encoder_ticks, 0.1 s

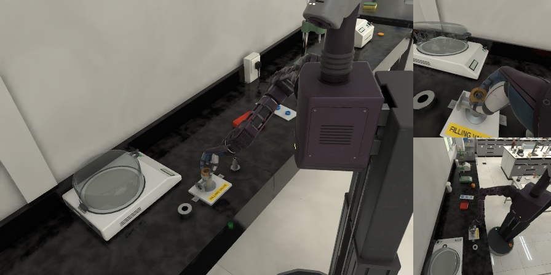R joints 20 60 -68 110 -12 -47 135, 431 -216 97, 32 45 -83, 81 -59 0, 19, tips 13 17 105, 13 61 106, 5 36 56, -8 33 50, -18 33 45. Torso joints 841. Base. Camera 169 693 970, 21 -77 -60, -98 -18 -10
2274,2732,1277,3303,1916,1510,3579,19,13,17,105,13,61,106,5,36,56,-8,33,50,-18,33,45,841,0,0,2048

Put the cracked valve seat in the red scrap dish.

2281,2753,1283,3339,1937,1491,3567,4,14,29,103,14,47,103,5,36,55,-8,33,49,-18,34,44,841,0,0,2048
